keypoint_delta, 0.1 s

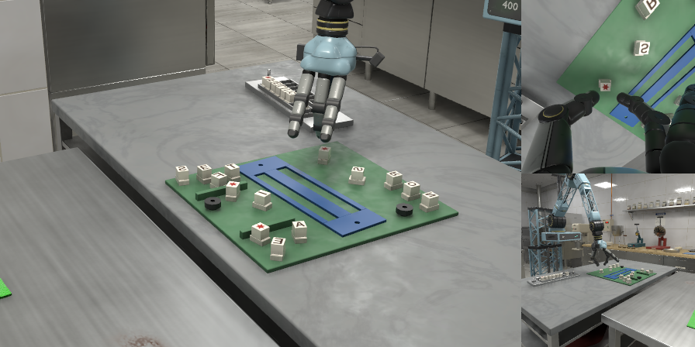R 138 614 1549, -3 99 -11, -30 -12 -95, 29, tips 0 -27 176, 30 125 157, 0 25 178, -30 125 157. Camera 702, 1 42 91, 100 -2 0

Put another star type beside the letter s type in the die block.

R500509499502500503498498495t500500500i500500500m500500500r500500500
